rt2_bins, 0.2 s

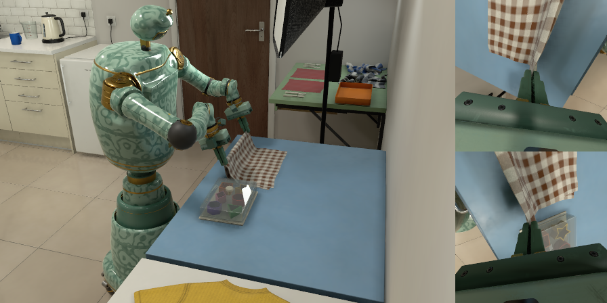R 402 -82 875, 37 -2 -93, 93 -4 37, 2. L 417 246 876, 39 -2 -92, -92 5 -39, 2. Base. Camera 830 -1545 1638, -25 87 -43, 96 26 -2

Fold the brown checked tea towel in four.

0 116 128 117 129 133 128 249 116 129 116 128 131 128 248 128 128 128
